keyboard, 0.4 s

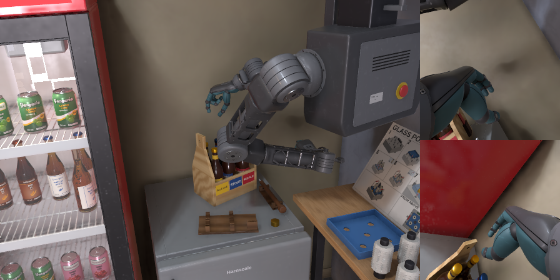R -7 456 1366, -30 95 7, -92 -30 25, 16, tips 15 25 125, 15 69 125, 6 43 74, -10 40 66. L 348 680 1395, -8 75 66, 20 66 -73, 45, tips 14 -17 125, 24 -77 125, 6 -77 126, -10 -40 66. Base. Camera 843, -2 39 92, 100 6 0

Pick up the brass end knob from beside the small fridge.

R> f39 x1 L> f39
